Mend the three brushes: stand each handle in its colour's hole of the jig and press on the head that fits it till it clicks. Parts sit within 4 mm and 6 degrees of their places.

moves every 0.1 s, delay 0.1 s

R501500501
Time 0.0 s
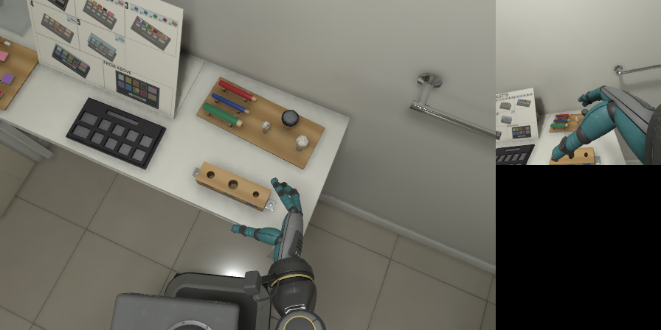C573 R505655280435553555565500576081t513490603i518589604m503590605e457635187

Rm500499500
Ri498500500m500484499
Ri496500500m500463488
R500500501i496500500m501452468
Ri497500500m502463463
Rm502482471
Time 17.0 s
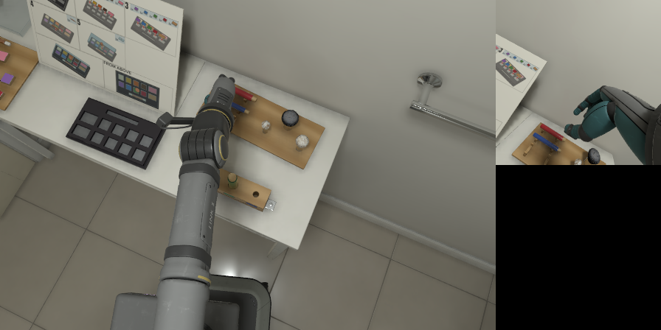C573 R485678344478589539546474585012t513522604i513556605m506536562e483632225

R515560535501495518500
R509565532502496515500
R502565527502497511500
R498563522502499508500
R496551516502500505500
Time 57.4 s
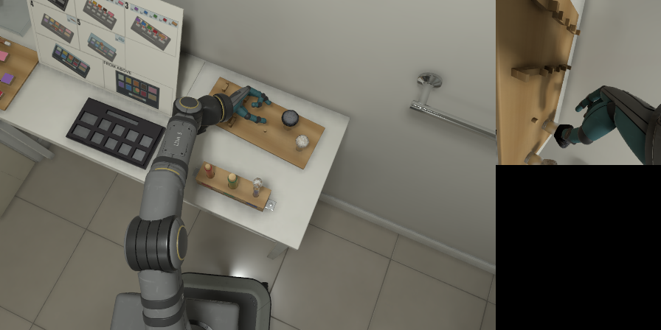C573 R511720353583552481522501598024t512514605i513565605m505536562e464659265

R509509495
R505504497
hold
hold
hold
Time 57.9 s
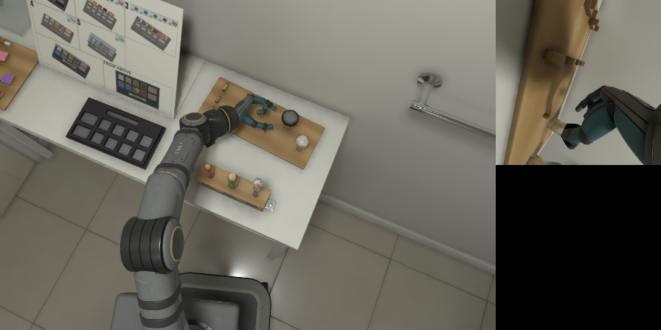C573 R514724351587547486516500599024t512514605i513565605m505536562e463658265

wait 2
R509505498
R517511497
R524514495
R525514495t500502500i500497500
R523510495t500506499i500496499
R519507496t500502500i500498500
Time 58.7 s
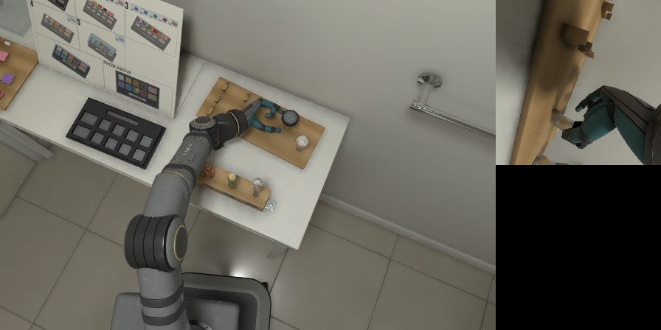C573 R520728350587547486516500599024t512514605i513565605m505536562e464660266

R513504497i500499500
hold
hold
Rt501503500i500498500
Rt501506500i500495500
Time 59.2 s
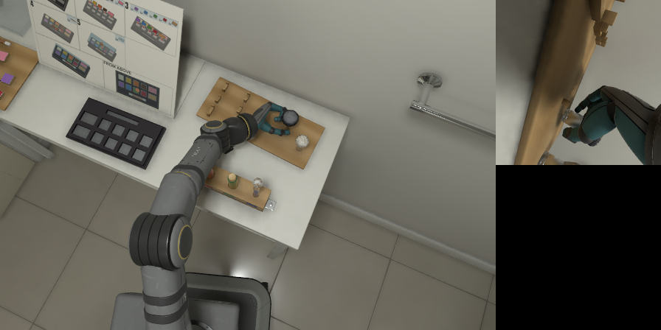C573 R525730349587547486516500599020t512516605i513562605m505536562e466661267

hold
Rt500505500i500495500
Rt500505500i500495500
Rt500505500i500495500
Rt500505499i501495499
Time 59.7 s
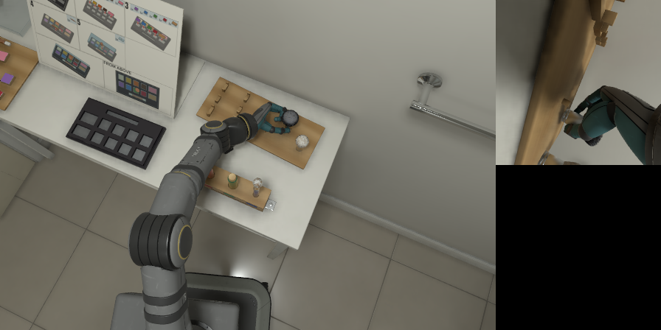C573 R525730349587547486516500599011t513523605i513557605m505536562e466661267

Rt501517494i502483494m500500498
Rt503527488i505473488m500500497
Rt503530486i505471486
Rt504531486i506470486m500500497
Rt503530486m500500497
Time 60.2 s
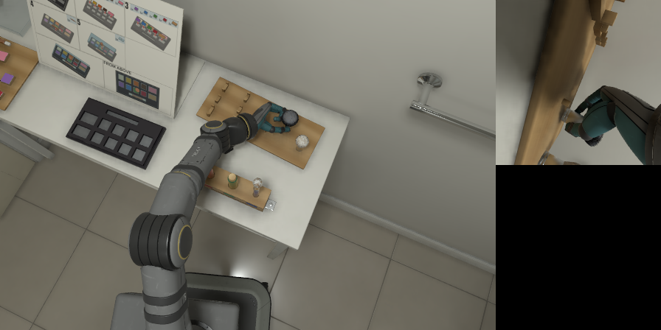C573 R525730349587547486516500599008t513525604i513555605m506536560e466661267

hold
Rm500500497
hold
hold
R501490500i506470485m500500498
R500479500
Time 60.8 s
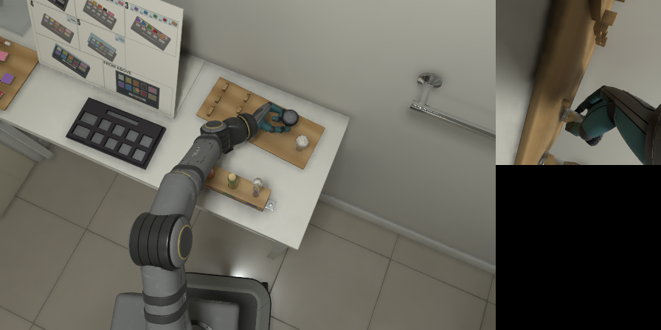C573 R525730349587547486516500599008t513526604i513555605m506536555e466661267

R499467499501500500500
R497461497501501499500m500501499e503480486
R489457492503503498500
R480455485504506496500
R468456476506508495500
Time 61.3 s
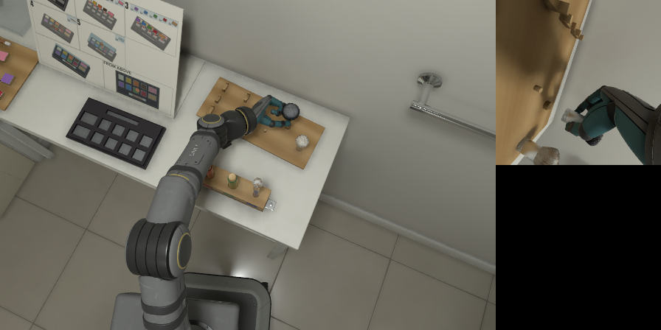C573 R524718348588546486516499599008t513526604i513555605m506537553e466654262

R461460467507510495500
R458464460506512496500
R458467455504513497500
R460469451501513499500
R462472449499513501500
